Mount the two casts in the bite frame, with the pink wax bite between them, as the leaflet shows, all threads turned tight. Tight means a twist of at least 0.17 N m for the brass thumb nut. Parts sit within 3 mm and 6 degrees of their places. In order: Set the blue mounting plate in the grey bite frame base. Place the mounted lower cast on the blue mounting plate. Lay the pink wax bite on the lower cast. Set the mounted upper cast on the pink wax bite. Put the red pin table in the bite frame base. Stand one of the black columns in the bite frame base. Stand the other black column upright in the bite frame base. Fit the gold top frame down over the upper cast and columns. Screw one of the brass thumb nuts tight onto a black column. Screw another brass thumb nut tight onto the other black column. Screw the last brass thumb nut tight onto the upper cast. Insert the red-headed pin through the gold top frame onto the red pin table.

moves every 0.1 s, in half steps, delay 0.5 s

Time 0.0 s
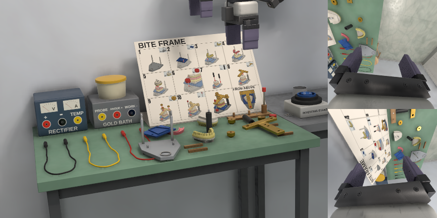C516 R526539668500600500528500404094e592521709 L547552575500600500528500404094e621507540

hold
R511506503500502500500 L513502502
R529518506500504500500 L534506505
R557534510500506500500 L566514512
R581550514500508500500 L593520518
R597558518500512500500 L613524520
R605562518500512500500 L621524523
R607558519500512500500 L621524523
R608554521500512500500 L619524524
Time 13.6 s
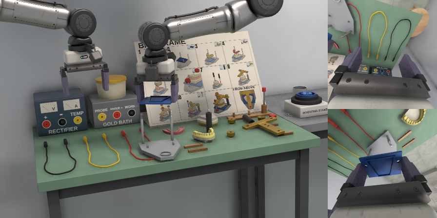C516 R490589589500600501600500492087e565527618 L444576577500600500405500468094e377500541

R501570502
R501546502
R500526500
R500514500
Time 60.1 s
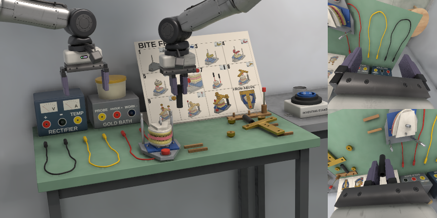C516 R502585601500600500403500477017e561502558 L444576577500600500405500468094e377500541

R500504500
hold
hold
hold
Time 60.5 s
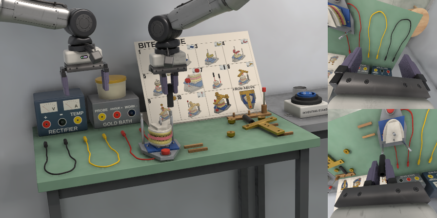C516 R499586598500600500403500478017e559502558 L444576577500600500405500468094e377500541

R501502502
R501504502502500499500
R500508500e501506506
R497510499
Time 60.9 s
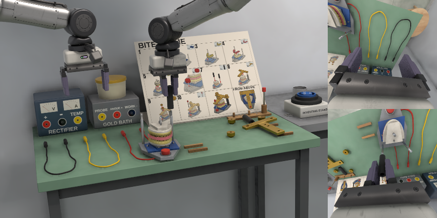C516 R498587598500600500403500478017e559503558 L444576577500600500405500468094e377500541

R500512500
R500516500
R500526500
R499532503
R500536500
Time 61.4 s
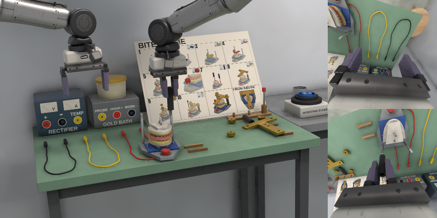C516 R499588598501600501403501478017e559504559 L444576577500600500405500468094e377500541

R500536500
R500536500
R500536500
R500536500
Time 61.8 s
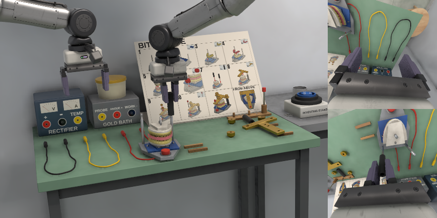C516 R498593598501600501403501478017e558505561 L444576577500600500405500468094e377500540

R500536500
R500536500
R500534500
R500526500
